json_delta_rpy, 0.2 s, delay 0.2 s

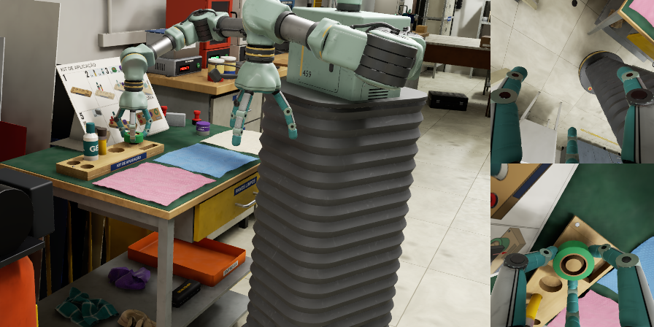R 378 -568 857, 1 0 -100, -57 82 0, 53, tips 0 -33 146, 31 18 146, -30 18 146. L 417 176 1065, 0 0 -100, 0 -100 0, 142, tips 0 82 147, 71 -41 147, -71 -41 147. Base. Camera 1109 1166 1382, -54 -79 -31, -84 54 6

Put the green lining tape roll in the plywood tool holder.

{"right": {"position": {"x": -0.3, "y": 0.3, "z": -4.4}, "grip": 0.27}}
